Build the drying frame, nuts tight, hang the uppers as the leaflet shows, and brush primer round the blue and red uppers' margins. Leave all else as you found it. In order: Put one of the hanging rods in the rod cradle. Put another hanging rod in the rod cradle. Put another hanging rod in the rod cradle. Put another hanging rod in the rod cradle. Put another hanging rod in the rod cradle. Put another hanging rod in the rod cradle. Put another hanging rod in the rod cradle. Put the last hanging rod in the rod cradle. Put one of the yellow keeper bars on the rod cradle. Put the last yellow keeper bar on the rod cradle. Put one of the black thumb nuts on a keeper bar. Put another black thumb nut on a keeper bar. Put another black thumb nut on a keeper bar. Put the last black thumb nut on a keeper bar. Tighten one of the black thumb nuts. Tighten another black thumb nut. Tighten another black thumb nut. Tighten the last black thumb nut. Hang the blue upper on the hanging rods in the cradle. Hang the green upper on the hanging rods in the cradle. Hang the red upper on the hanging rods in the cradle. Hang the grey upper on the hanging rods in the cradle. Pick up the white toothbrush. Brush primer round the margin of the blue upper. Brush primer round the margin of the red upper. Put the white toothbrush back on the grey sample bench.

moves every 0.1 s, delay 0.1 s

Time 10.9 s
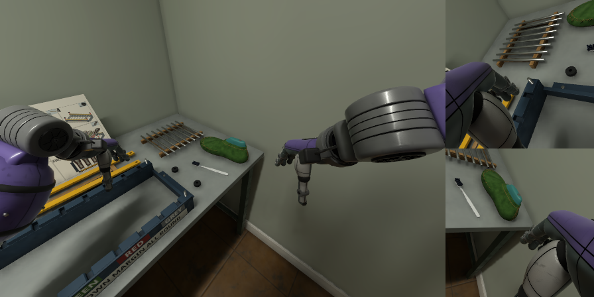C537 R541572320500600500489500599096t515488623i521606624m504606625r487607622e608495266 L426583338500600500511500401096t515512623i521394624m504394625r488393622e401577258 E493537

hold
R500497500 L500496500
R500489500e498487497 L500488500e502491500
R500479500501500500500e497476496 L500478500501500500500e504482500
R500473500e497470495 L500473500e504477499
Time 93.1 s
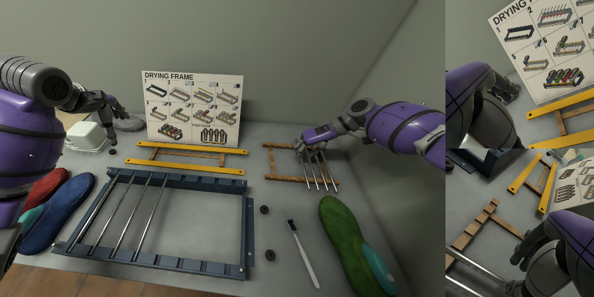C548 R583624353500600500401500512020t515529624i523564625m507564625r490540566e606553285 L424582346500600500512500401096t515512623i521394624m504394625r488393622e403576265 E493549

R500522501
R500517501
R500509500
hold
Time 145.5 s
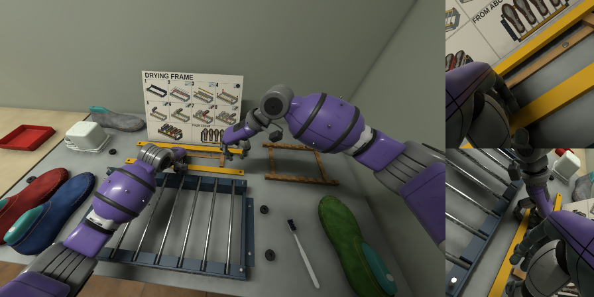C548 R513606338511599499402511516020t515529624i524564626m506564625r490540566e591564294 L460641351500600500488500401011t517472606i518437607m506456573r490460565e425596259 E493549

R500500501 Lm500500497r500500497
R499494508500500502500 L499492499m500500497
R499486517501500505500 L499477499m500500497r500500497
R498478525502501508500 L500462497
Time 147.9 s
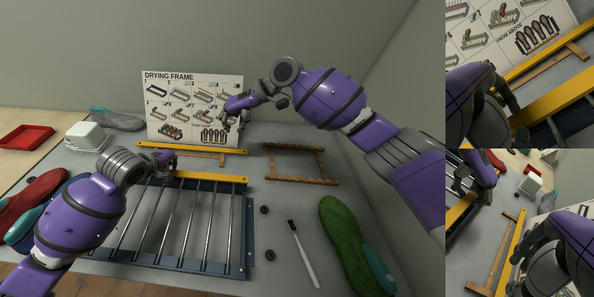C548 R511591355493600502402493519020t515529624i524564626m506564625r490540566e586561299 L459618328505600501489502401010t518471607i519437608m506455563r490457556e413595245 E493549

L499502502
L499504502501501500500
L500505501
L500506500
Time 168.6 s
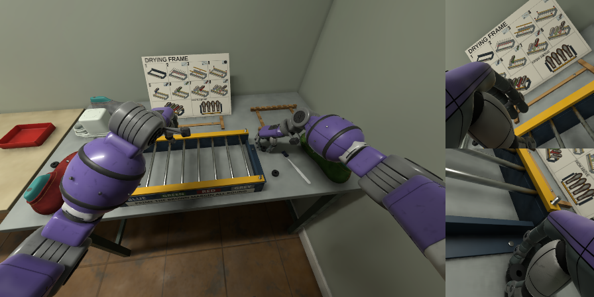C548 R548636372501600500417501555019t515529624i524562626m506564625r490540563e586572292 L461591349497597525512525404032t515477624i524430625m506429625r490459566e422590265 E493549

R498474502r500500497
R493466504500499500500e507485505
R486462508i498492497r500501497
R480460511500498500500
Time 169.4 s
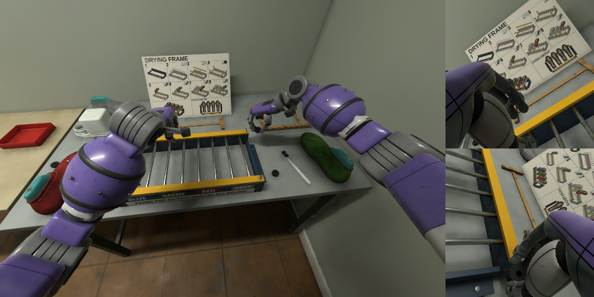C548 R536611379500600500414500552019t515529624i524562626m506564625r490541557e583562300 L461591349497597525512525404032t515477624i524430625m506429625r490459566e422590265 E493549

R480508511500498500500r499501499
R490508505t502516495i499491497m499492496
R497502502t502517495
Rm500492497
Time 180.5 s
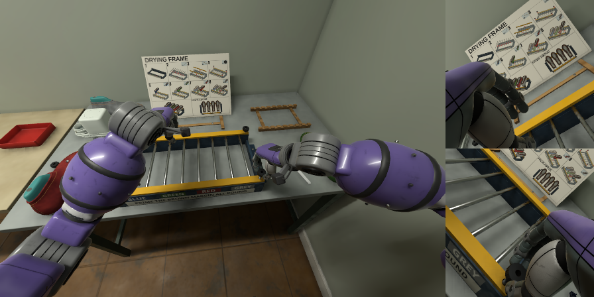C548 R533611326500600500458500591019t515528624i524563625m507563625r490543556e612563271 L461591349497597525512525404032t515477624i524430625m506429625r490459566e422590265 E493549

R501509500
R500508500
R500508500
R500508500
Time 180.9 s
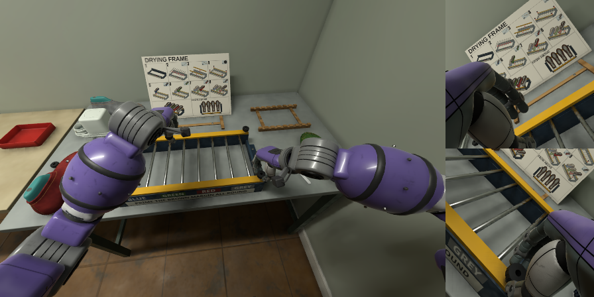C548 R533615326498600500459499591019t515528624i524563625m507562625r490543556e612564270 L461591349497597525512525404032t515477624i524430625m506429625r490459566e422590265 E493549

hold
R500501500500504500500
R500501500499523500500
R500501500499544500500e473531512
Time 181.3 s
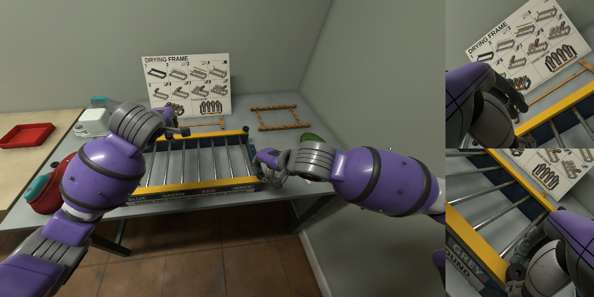C548 R533616326498600500464499593019t515529624i524563626m507563625r490543556e612565269 L461591349497597525512525404032t515477624i524430625m506429625r490459566e422590265 E493549

R500501500499555500500
R500501500499554499500
R500501499499534499500
R500501499500513499500
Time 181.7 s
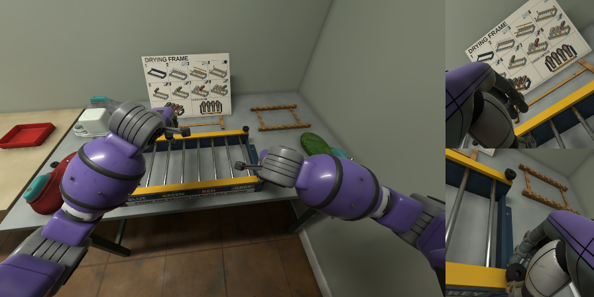C548 R533616326498600500535501593019t514528624i524562625m507563625r490543556e597580275 L461591349497597525512525404032t515477624i524430625m506429625r490459566e422590265 E493549

hold
hold
Rt502512497i499494498m499494498
Rt501504499i500498499m500498499
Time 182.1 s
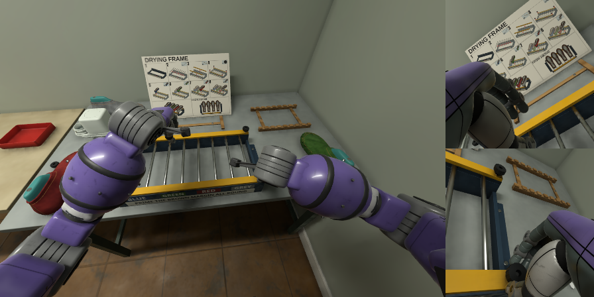C548 R533616326499600500540500591019t514528624i524562625m507563625r490543556e594582276 L461591349497597525512525404032t515477624i524430625m506429625r490459566e422590265 E493549

Rt500499500i500501500m500501500
Ri500501500
Rt499498500i500502500m500502500
Rt500498500i500502500m500502500
R500500500t500495500i499506500m500506500r500499502
Rt500497500i499506500r500499505
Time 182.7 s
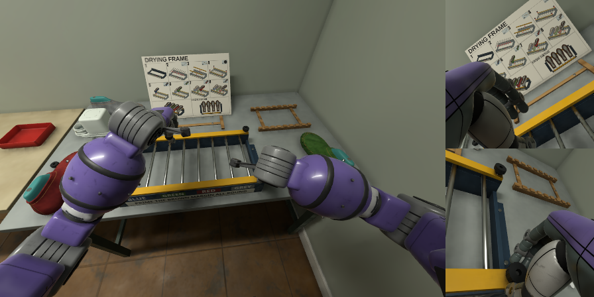C548 R533617326499600500540501592024t514526624i524565625m506565625r490543556e594582276 L461591349497597525512525404032t515477624i524430625m506429625r490459566e422590265 E493549

Ri500504500r500498506
Rr500498506
Rr500499505
Rt501500500
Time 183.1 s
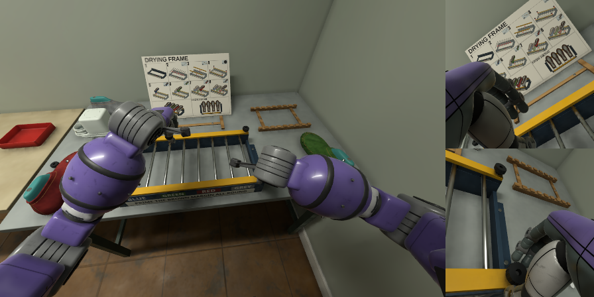C548 R533617326499600500540501592032t514523624i524571626m506570625r490540562e594582276 L461591349497597525512525404032t515477624i524430625m506429625r490459566e422590265 E493549

R500498500r500500502
R500486500
R499473502r500500501e498492512
R494466510e491490520
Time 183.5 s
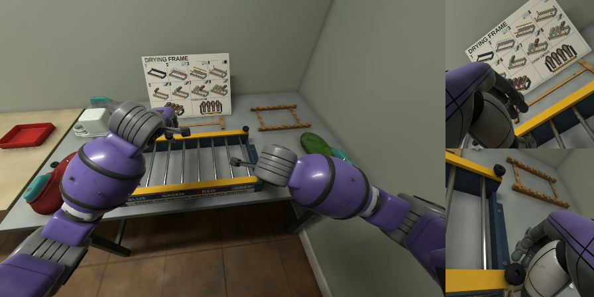C548 R533614326499600500540501592032t515523624i524571626m506571625r490540565e593582277 L461591349497597525512525404032t515477624i524430625m506429625r490459566e422590265 E493549

R489464519
R484467528e478486531
R480470534e477479535
R481475532e479478530
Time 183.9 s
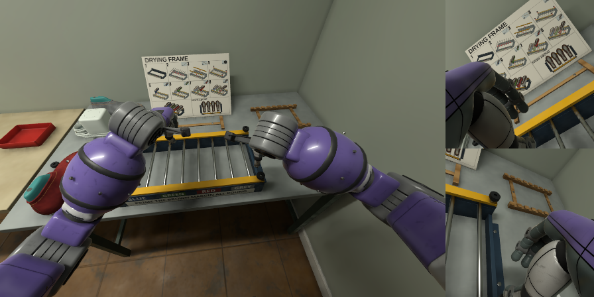C548 R529600333498600500540501592032t515523624i524571626m506571625r490540566e587577288 L461591349497597525512525404032t515477624i524430625m506429625r490459566e422590265 E493549

R484479526e482483522
R491488515
hold
hold
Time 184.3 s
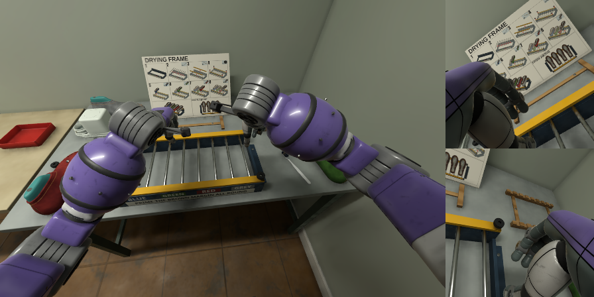C548 R523591344499600500540501591032t515523624i524571626m506571625r490540566e580570297 L462591349497597525512525404032t515477624i524430625m506429625r490459566e422590265 E493549

hold
R500500500
B501500500
B507499495
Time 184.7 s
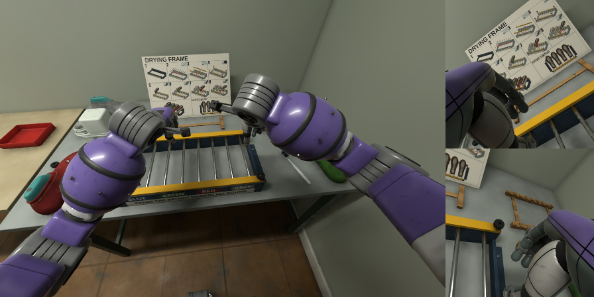C548 R523591344499600500540501591032t515523624i524571626m506571625r490540566e580570297 L461591349497597525512525404032t515477624i524430625m506429625r490459566e422590265 E493549

B519496487
B532493477
B544490469
B554488462
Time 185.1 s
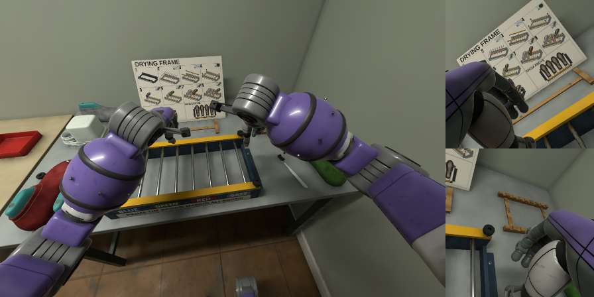C548 R523591344499600500540500591032t515523624i524571626m506571625r490540566e578570297 L462591349497597526512526404032t515477624i524430625m506429625r490459566e422590263 E493549

B558488459
B561487456
B560486457
B556487460
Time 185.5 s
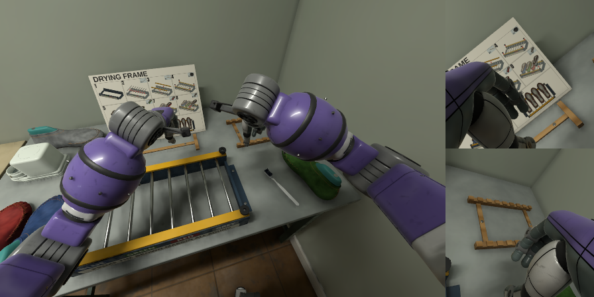C548 R523591344499600500540500591032t515523624i524571626m506571625r490540566e578570295 L462591349497597525512526404032t515477624i524430625m506429625r490459566e422590261 E493549

B548490466
L500499497501500500500 B537492474
B525495483
B511498491
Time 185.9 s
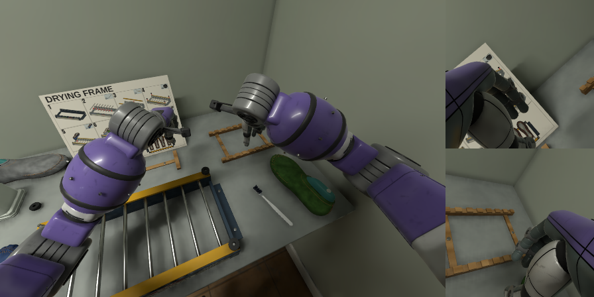C549 R523591344499600500540501592032t515523624i524571626m506571625r490540566e579570296 L462591349497597525512526404032t515477624i524430625m506429625r490459566e422590263 E493549

hold
hold
hold
hold
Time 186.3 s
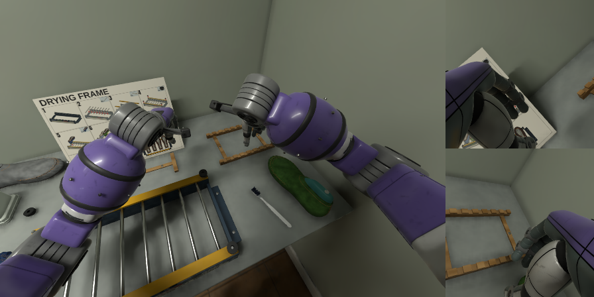C548 R523591344499600500540500592032t515523624i524571626m506571625r490540566e580570298 L461591349497597526512526404032t515477624i524430625m506429625r490459566e422590266 E493549

hold
hold
hold
E505501
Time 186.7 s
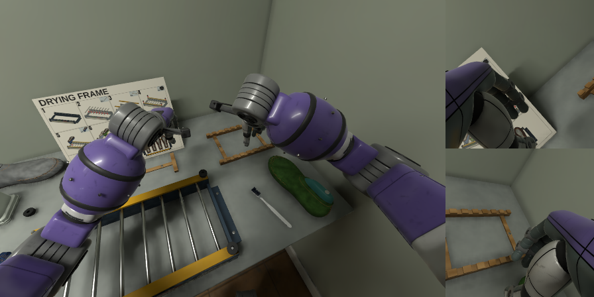C548 R523591344499600500540500591032t515523624i524571626m506571625r490540566e579570297 L461591349497597526512526404032t515477624i524430625m506429625r490459566e422590265 E493549

E525505
E557510
E592517
E618522
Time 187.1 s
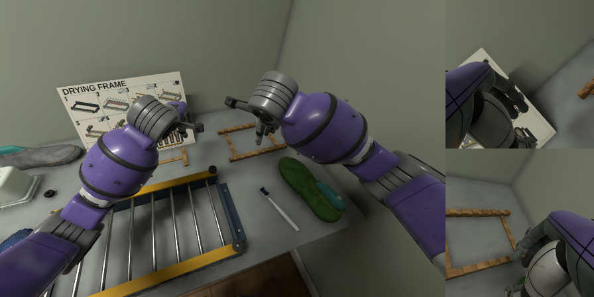C550 R537591341499600500552501585032t515523624i524571626m506571625r490540566e587569287 L477591353500597526499526403032t515477624i524430625m506429625r490459566e427590275 E500550

E630524
E623522
E600518
E566512
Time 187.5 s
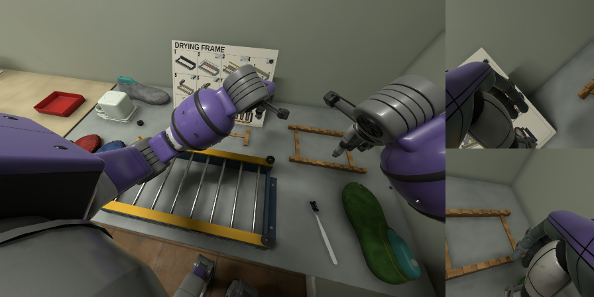C555 R585589309499600501588501548032t515523624i524571626m506571625r490540566e602568237 L540589350513597522450526417032t515477624i524430625m506429625r490459566e457588308 E530556

hold
hold
hold
hold
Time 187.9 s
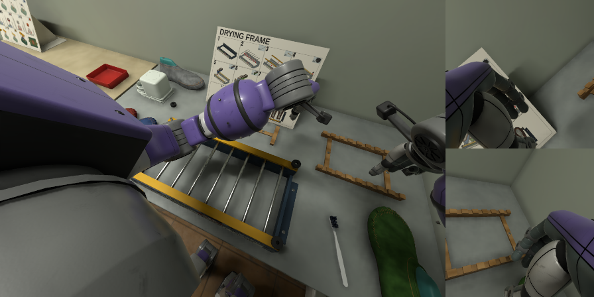C557 R597589295499600501595501532032t515523624i524571626m506571625r490540566e600568221 L559589343517597520437526427032t515477624i524430625m506429625r490459566e470588315 E540557

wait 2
L486504507499501501500t500502500i499498500m500498500
L471509515499502501500t500505500i499495500m500495500
L460512520498502501500m500496500
L455514523498503502500i500497500
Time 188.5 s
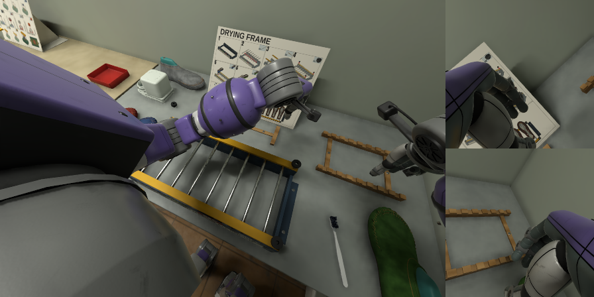C557 R597589294499600501595501532032t515523624i524571626m506571625r490540566e600568221 L553591346516597519436525427036t515479624i523428625m506427625r490459566e464588316 E540557

L454514524498503503500
L452515525498503503500
L453514524498503502500
L453514524498503502500
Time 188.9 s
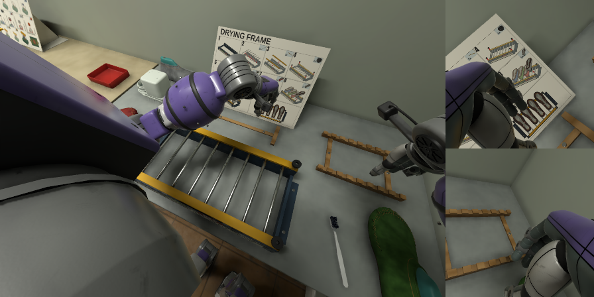C557 R597589294499600501595501532032t515523624i524571626m506571625r490540566e600568221 L533597356514598515432520430041t515482624i523425625m506425625r490459566e442585316 E540557

L452515524498503503500
L453515524498503503500
L453515524498503502500
L454514524498503502500
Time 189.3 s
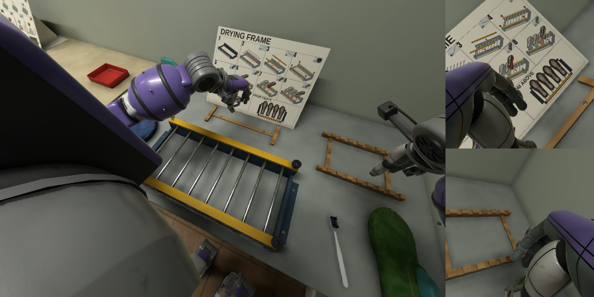C557 R597589294499600501595501532032t515523624i524571626m506571625r490540566e600568221 L513603366511599512428516432042t515482624i523425625m506425625r490459566e423575314 E540557

L452515525497502503500
L453515524497502503500
L453515524498503502500
L454514523498503502500
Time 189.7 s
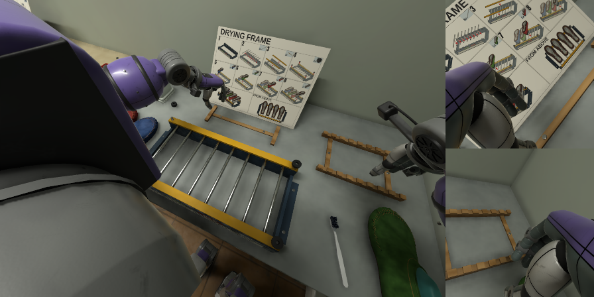C557 R597589294499600501595501532032t515523624i524571626m506571625r490540566e600568221 L493610376508599507425511435042t515482624i523425625m506425625r490459566e411564312 E540557

L454514524498503503500
L454514524498503503500
L453515523498503503500
L454515523498503503500
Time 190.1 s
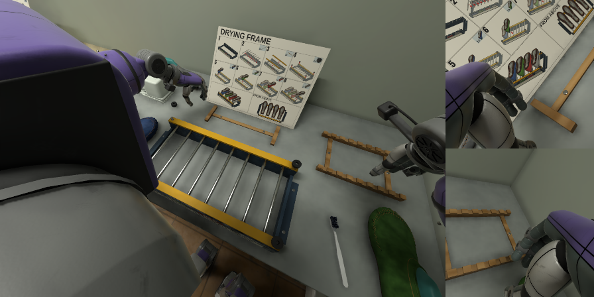C557 R597589294499600501595501532032t515523624i524571626m506571625r490540566e600568221 L472616387505600504422507438042t515482624i523425625m506425625r490459566e407558312 E540557

L454515524498503503500
L455514524499503503500
L460513521499503502500
L469510516499502502500
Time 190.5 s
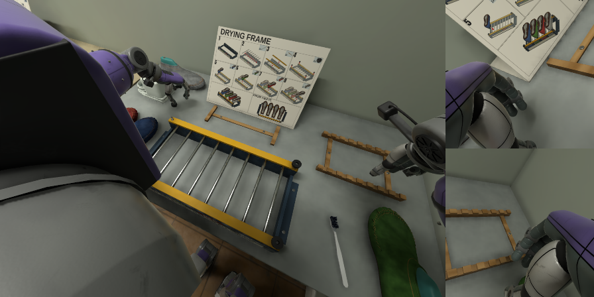C557 R597589294499600501595501532032t515523624i524571626m506571625r490540566e600568221 L452622397502600501419502442042t515482624i523425625m506425625r490459566e411561315 E540557

L482506508
L493502503
L499500500500500501500
L500500500
